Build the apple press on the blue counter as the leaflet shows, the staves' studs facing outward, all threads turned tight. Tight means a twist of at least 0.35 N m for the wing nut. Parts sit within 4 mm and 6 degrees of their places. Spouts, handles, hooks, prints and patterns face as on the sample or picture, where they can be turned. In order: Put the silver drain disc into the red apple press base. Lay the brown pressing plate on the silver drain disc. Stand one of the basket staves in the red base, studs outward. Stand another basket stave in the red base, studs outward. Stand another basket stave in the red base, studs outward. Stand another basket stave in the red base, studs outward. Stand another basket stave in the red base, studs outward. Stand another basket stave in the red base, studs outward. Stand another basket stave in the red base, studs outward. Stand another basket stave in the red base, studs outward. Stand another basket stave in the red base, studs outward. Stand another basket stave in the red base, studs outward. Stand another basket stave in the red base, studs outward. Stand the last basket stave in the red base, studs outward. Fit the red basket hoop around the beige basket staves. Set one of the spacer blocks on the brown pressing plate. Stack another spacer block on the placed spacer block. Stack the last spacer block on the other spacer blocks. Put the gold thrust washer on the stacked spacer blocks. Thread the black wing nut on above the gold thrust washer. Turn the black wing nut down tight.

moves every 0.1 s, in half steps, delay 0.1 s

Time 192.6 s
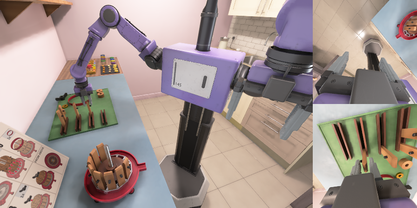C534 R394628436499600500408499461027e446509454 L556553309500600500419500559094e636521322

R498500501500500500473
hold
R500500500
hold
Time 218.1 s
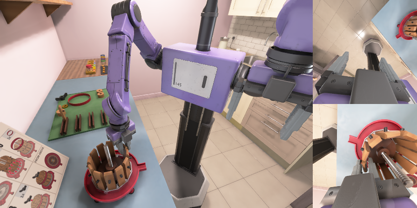C534 R471619343500600500428500431025e474505402 L557553309500600500419500559094e636521322

hold
hold
hold
R501474502
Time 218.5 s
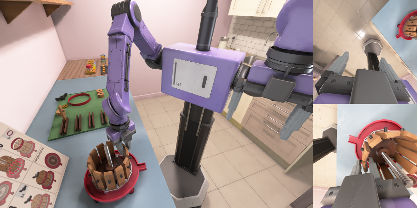C534 R471619343500600500428500431025e474505402 L556553309500600500419500559094e636521322

R497446504
R478426517500502500500
R450426537500506500515
R421448559500508500500
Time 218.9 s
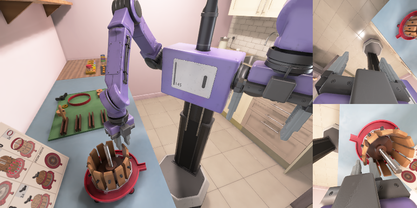C534 R469611344500600500427500431025e474502406 L557553309500600500419500559094e636521322

R400474570500510500500
R390494578502510499500
R388502579502510499500
R388502579503510501500e449504563
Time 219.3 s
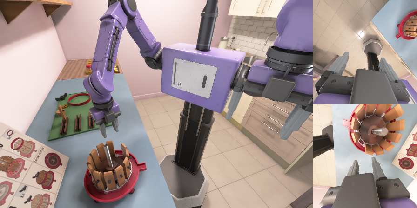C534 R451606357501600500423500436040e466498420 L556553309500600500419500559094e636521322

R388502579501510502500e450508562
R389502581501510502500
R387502580501510502500
R387502580501510502500
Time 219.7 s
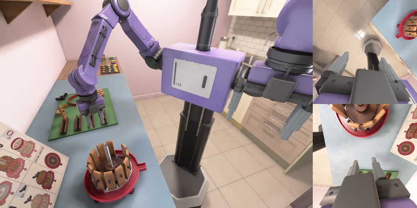C534 R432607370501600500420500441040e458499431 L557553309500600500419500559094e636521322

R387504580500510500500
R388504579500510500500
R387502580501512502500
R387502580501512502500
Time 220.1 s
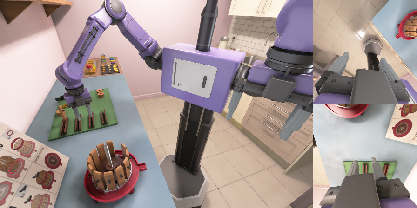C534 R414607383501600500416501445040e451503440 L556553309500600500419500559094e636521322

R387502580501510502500
R388502579501510502500
R388502579501510502500
R388502579501510502500
